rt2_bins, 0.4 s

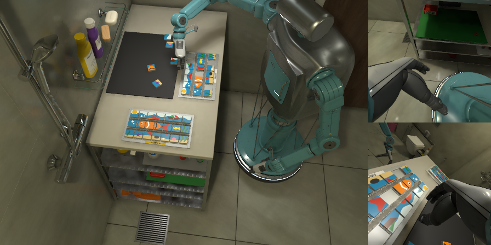R 516 -309 894, 0 0 -100, 36 93 0, 44, tips 15 17 124, 21 76 126, 4 77 125. L 213 190 472, -42 -51 -75, -87 -3 50, 96, tips 15 12 123, 21 -106 124, 4 -106 125. Base. Camera 882 861 2219, -17 -52 -84, -95 31 0

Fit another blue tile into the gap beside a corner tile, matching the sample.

0 157 134 123 128 129 79 137 128 128 128 128 128 128 128 128 128 128 128 128 128 128 128 0 128 128 128 128 128 128 128 128 128 128 128 128
